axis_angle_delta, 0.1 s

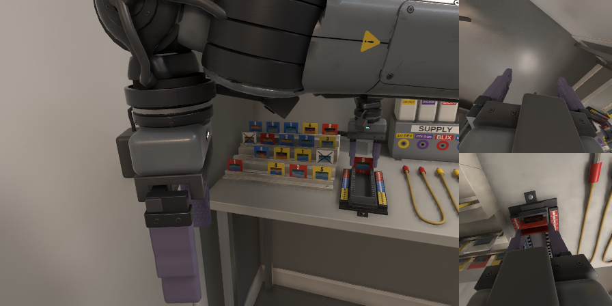R 137 -381 55, 0 0 -100, -93 36 0, 49. L 539 199 221, 0 0 -100, 0 -100 0, 94. Base. Camera 487 438 397, 4 -94 -34, -100 -2 -6

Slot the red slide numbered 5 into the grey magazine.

right position: 0.0 -0.1 -0.4; rotation: -0.37 -0.93 0.03 0.2; gripper: 4.7
left position: 0.0 0.0 0.0
